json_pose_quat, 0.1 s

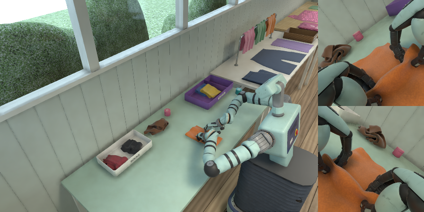R 483 91 16, 6 25 -97, 99 11 9, 12, tips 14 32 101, 18 54 104, 3 59 104. L 483 182 16, 6 -25 -97, -99 11 -9, 13, tips 14 -31 101, 18 -54 103, 4 -59 104. Base. Camera -123 1302 1267, 54 -60 -59, -76 -64 -5
{"right": {"position": [0.483, 0.091, 0.016], "rotation": [0.062, -0.657, -0.742, -0.114], "gripper": 0.012, "thumb": [0.014, 0.032, 0.101], "index": [0.018, 0.054, 0.104], "middle": [0.003, 0.059, 0.104]}, "left": {"position": [0.483, 0.182, 0.016], "rotation": [0.059, 0.659, -0.741, 0.114], "gripper": 0.013, "thumb": [0.014, -0.031, 0.101], "index": [0.018, -0.054, 0.103], "middle": [0.004, -0.059, 0.104]}, "base": [0.000, 0.000, 0.000]}

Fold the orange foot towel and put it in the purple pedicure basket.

{"right": {"position": [0.483, 0.091, 0.013], "rotation": [0.063, -0.657, -0.742, -0.113], "gripper": 0.011, "thumb": [0.013, 0.030, 0.103], "index": [0.018, 0.053, 0.105], "middle": [0.003, 0.055, 0.105]}, "left": {"position": [0.483, 0.182, 0.013], "rotation": [0.061, 0.659, -0.741, 0.112], "gripper": 0.015, "thumb": [0.013, -0.028, 0.103], "index": [0.018, -0.054, 0.105], "middle": [0.004, -0.056, 0.105]}}
